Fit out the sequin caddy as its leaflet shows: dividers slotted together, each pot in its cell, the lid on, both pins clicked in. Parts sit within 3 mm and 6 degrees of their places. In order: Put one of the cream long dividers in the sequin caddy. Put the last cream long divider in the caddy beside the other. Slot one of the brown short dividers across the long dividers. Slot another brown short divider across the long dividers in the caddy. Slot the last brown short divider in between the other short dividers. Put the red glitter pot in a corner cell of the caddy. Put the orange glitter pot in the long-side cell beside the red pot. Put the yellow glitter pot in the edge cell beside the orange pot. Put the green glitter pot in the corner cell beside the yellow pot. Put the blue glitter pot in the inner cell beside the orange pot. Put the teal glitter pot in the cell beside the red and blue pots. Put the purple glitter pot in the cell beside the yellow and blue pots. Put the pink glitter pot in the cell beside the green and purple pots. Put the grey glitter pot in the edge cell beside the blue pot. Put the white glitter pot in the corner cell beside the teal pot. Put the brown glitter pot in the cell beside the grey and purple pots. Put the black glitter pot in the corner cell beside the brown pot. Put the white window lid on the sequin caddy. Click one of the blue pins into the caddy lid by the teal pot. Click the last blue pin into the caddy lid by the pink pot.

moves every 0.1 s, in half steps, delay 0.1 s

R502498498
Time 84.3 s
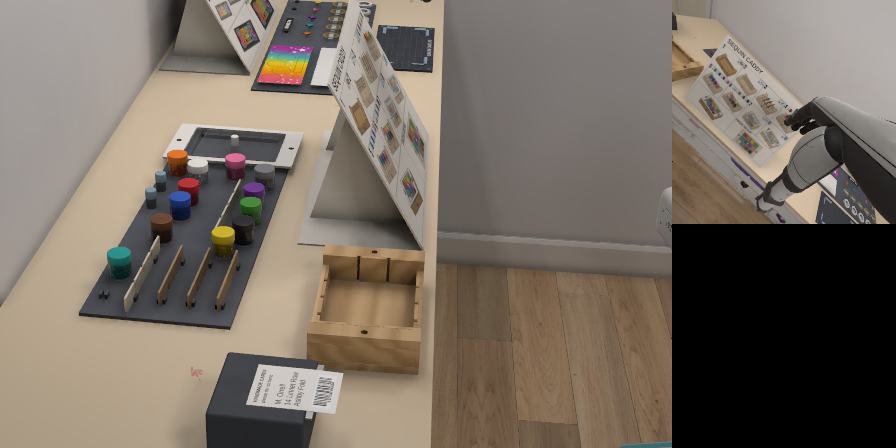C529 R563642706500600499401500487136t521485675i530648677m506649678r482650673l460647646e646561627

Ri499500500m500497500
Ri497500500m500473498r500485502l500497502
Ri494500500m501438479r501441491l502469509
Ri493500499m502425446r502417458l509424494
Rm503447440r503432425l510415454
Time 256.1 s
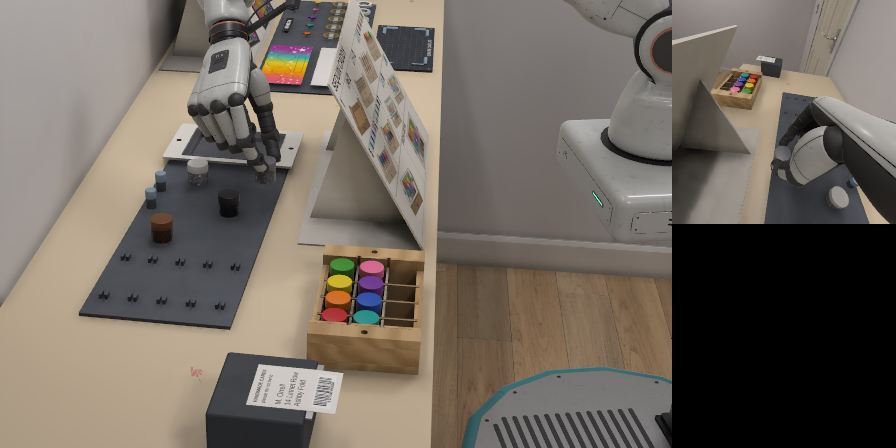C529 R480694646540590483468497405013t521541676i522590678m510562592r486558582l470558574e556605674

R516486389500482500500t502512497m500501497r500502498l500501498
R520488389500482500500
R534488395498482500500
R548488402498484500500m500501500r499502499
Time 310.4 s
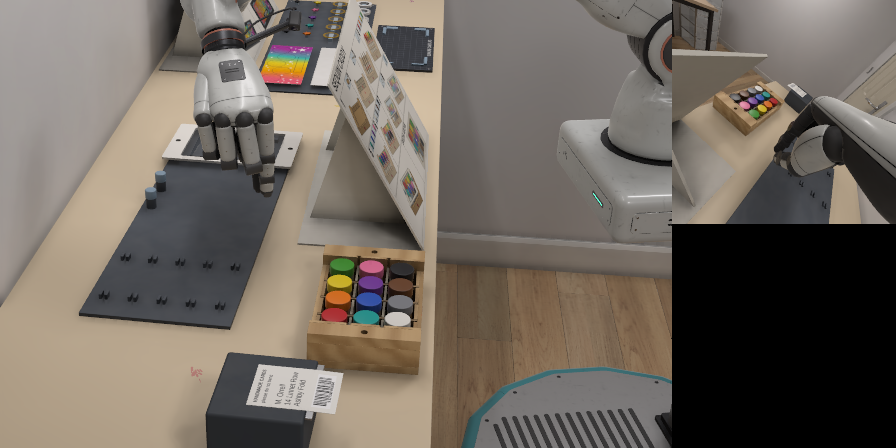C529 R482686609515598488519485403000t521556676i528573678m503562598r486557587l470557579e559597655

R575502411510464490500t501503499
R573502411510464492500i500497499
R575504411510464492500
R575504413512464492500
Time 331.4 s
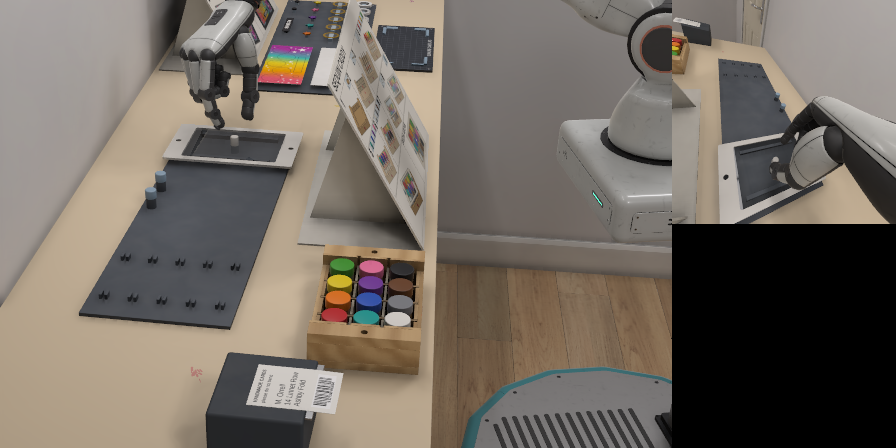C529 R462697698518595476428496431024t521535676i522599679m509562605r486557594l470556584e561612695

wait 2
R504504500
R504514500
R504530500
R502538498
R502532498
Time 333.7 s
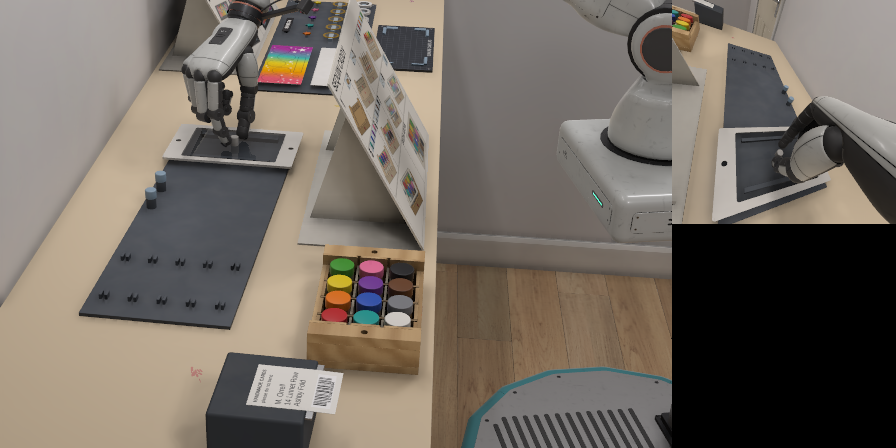C529 R463706698511598486436496423006t521547676i522588679m509562605r486557594l470556584e561610694

R506498496513482518500t500501500i500499500m499500500r500500501
R504496496508488512500t500502500i500498500r500501500
R504496498504492508500t500506498i501494498m500500497r500501497l500500498
Rt501511497i502488496m501500495r500500496l501500496
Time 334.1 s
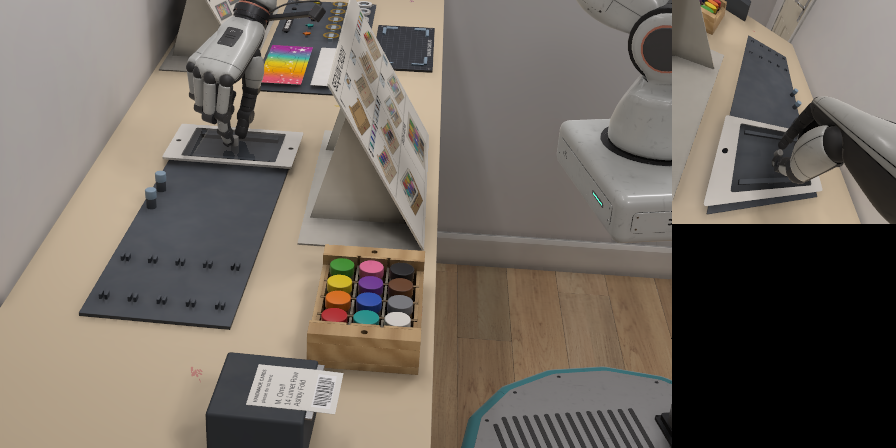C529 R463706698499600496448496415004t521548676i522585678m508562605r486557594l470556584e563603691

Rt500499501i500504501m500500501r500499501l500500501
Rt500498501i500503501
Rt500502499i500498499m500499500r500501500l501500500
R502500498t500499500i499501500m500500501r500500501l501500501
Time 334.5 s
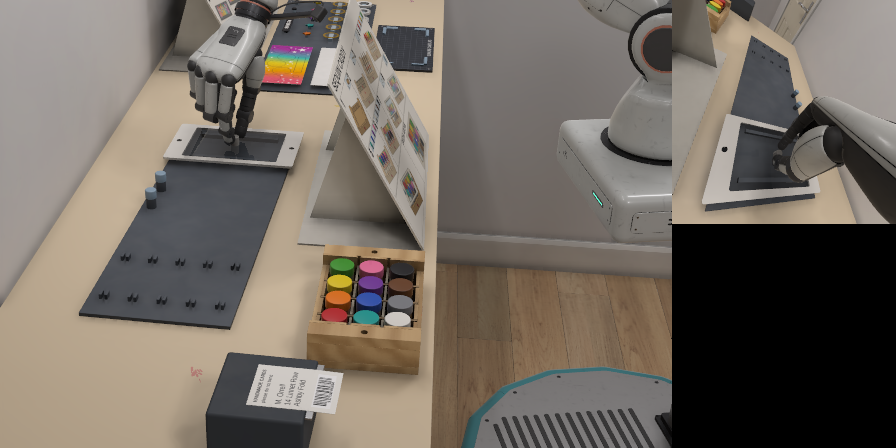C529 R463705698497600496449495414002t521549676i523584678m509562605r486557593l469556584e563602691

Rr500500501
Rt500498501
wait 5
Rt500505500i500496500
R502500498
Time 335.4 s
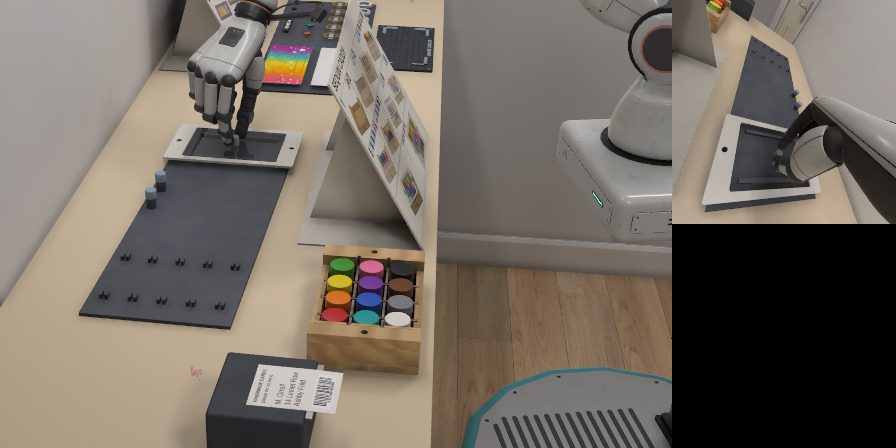C529 R463706698498600496449495414004t521548677i522585678m509562605r486557594l470556585e563603691

Rt500505500i501495500
Rt500503499i500497499
Rt501508497i501492497m500500497r500500497l500500498
Rt501514495i502487495m500499495r500500496l501500496
Rt501515495i502486495m500500495r500500496
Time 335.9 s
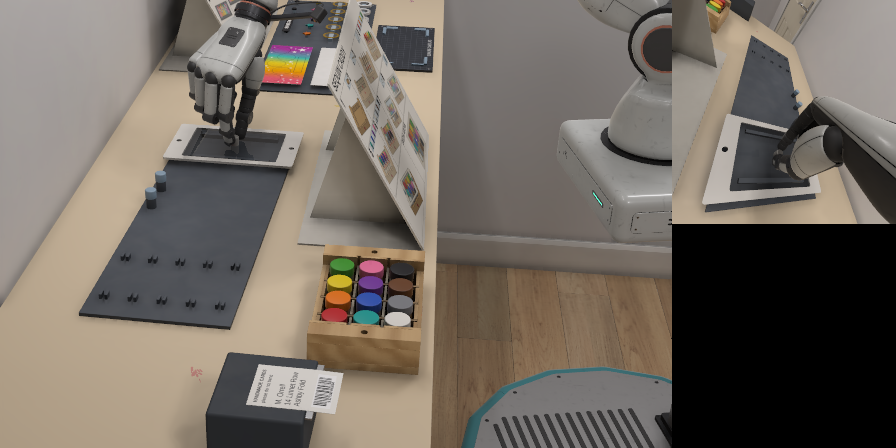C529 R463706698498600496449495414000t521551677i523582678m509562605r486557593l470556584e563603691

R502496500m500500495r500500496l501501496
R502492500m500500496r500500496l501501496
R502490500m500500496r500500496
R502488498t502515496m500500496r500501496l500501497
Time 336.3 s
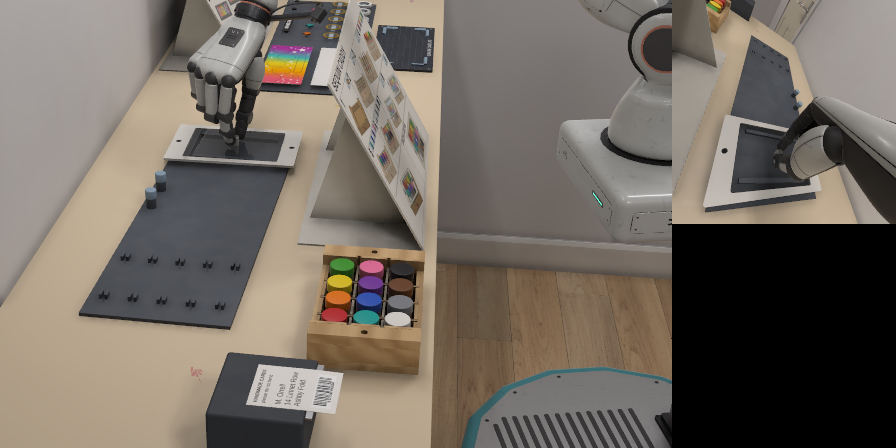C529 R463706698498600496449495414000t521552676i523581678m509562598r486557588l470557579e563603691

R502488498m500500496r499501496l500501497
Rm500500496r499501496l500501497
R502494500m500500496r499501497l500501497
Rm500501496r500502498l500501498
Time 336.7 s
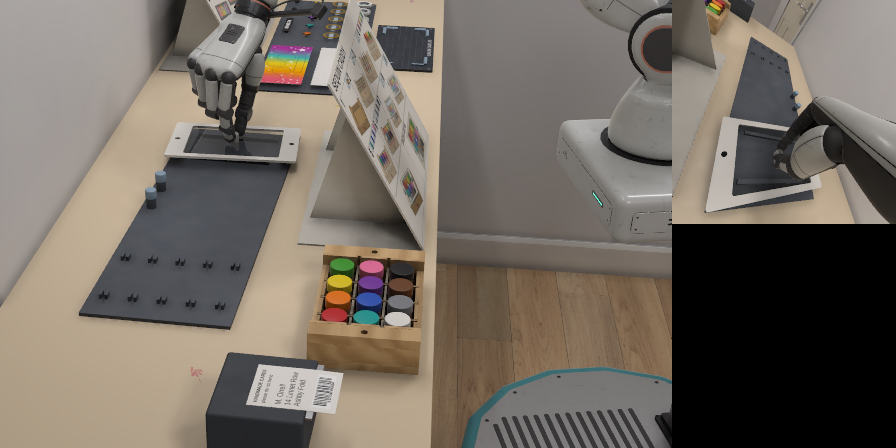C529 R463704698498600496449495414000t521552677i523581678m509563594r486557583l470558575e564602691

hold
R502494498m500501498r500502499l500501499
R502486498
R502474500t503515495r499502499
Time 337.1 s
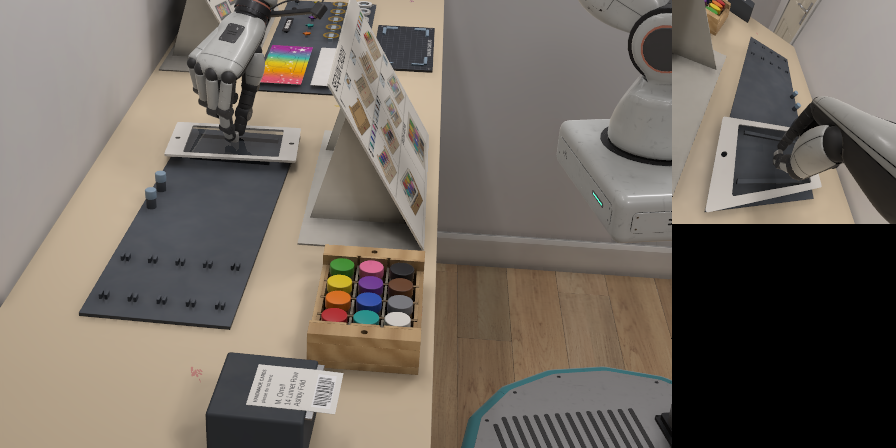C529 R463704698498600496449495414000t521552677i523581678m509564590r486559580l469559573e564602691

R502454500
R502438498
R503432486500504498500
R505438470500508496500
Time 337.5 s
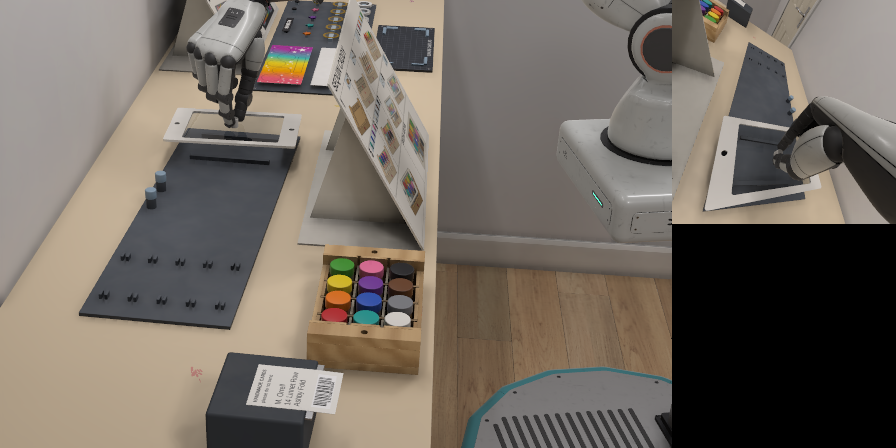C529 R463695698497600496449495414000t521552676i523581678m509564589r485561580l469560572e566598690

R506450440500516494500
R507460416500524490500
R510466398500528490500
R510468392500530490500
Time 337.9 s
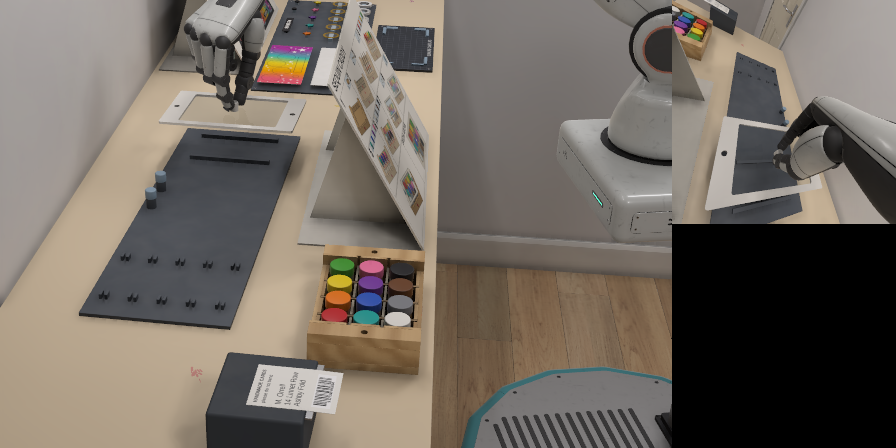C529 R464685686502600496439498421000t521552676i523581678m509564589r485561580l469560572e570588683

R510468392498532490500
R510468392498534490500
R512470391496532490500
R510470392496532490500
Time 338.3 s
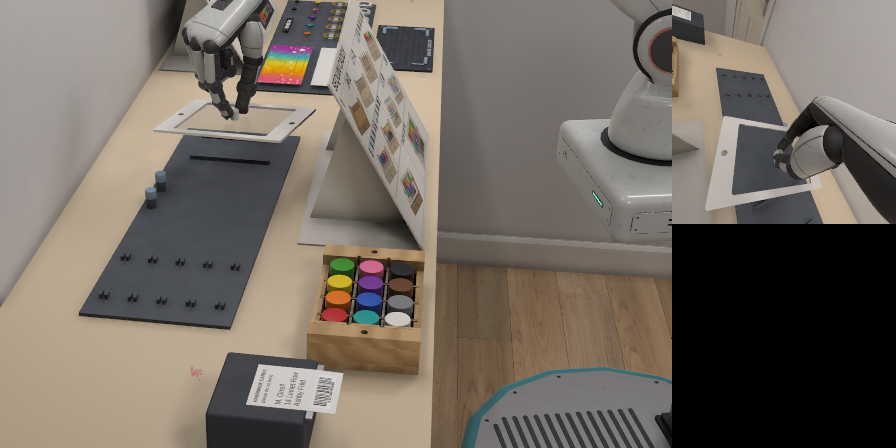C529 R466679663509599493422503438000t521552676i523581678m509564589r485561580l469560572e577577671

R510470394496532490500
R510468394494532492500
R512468393494532492500
R512470393494534492500
